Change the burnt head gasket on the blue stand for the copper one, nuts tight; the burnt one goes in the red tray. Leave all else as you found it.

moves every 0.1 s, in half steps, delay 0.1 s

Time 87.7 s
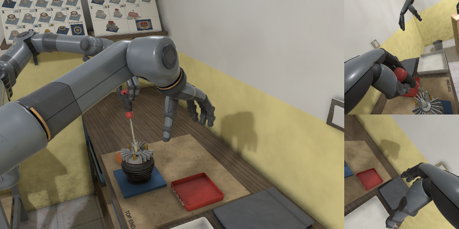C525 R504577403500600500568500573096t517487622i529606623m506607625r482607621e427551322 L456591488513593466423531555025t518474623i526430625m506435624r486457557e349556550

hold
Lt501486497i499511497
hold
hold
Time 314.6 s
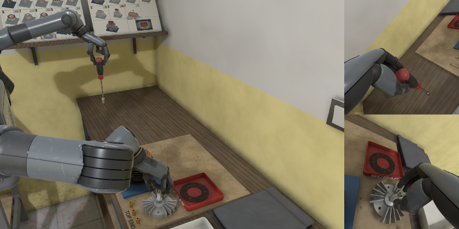C525 R483659444500600500599500486028t517525623i526569625m506569624r487540567e465576363 L412582577500600501401500488020t516472624i525433625m506439623r486457557e310556539

R500524500t500504500i500495500m500495500
Rm500495500
R500500500t500504500i500495500m500495500
Rt500503500i500495500m500495500
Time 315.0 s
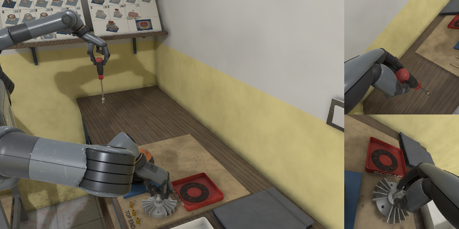C525 R483664444500600500599500486020t517528623i525565625m506565625r487540567e466579364 L412582577500600501401500488020t516472624i525433625m506439623r486457557e310556539

Rt500503500i500495500m500495500
Rt500503500i500495500m500495500
Rt500503500i500495500m500495500
Rt500503500i500495500m500499500
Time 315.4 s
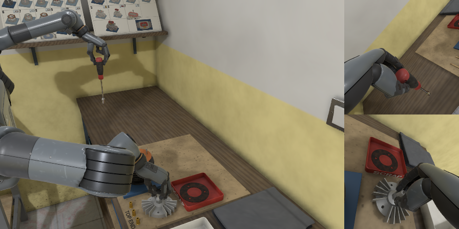C525 R484664444500600500599500486011t517531623i525559625m506559625r487540567e466579364 L412582577500600501401500488020t516472624i525433625m506439623r486457557e310556539

Rt500504501i500499500
Rt500504500m500501499
Rt500505500
Rt500506500
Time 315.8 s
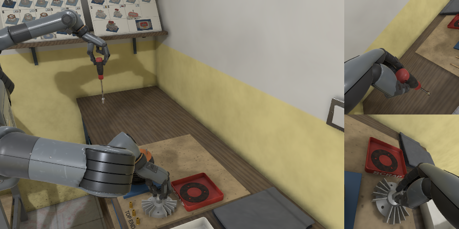C525 R484664444500600500599500486007t517535624i524558625m506559625r487540567e466579364 L412582577500600501401500488020t516472624i525433625m506439623r486457557e310556539

Rt500501500i500498500
Rt501506498i500495499m500496499r500500499
Rt501512495i499491497m500493497r500500497
Rt502517493i499489496m500491496
Rr500500497
Rt502517493m500491496r500500497
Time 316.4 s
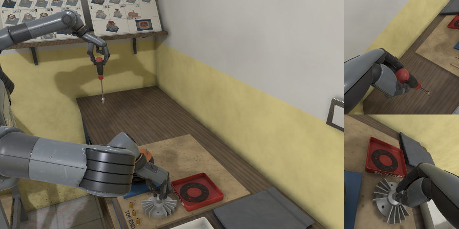C525 R483664444500600500599500486002t517539623i524556625m506559624r487540564e466579364 L412582577500600501401500488020t516472624i525433625m506439623r486457557e310556539

Rr500500497
Rt502516494r500500497
hold
R499488498r500501497
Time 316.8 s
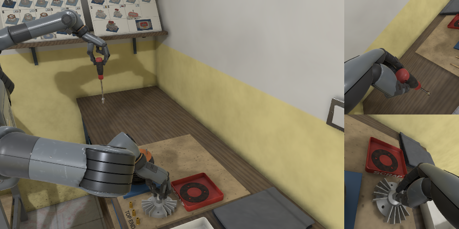C525 R483664444500600500599500486002t517539623i524556625m506558624r487540560e466580364 L412582577500600501401500488020t516472624i525433625m506439623r486457557e310556539

R499472498
R499442503e499466489
R496416505r500501499e496452488
R495404507e494452489
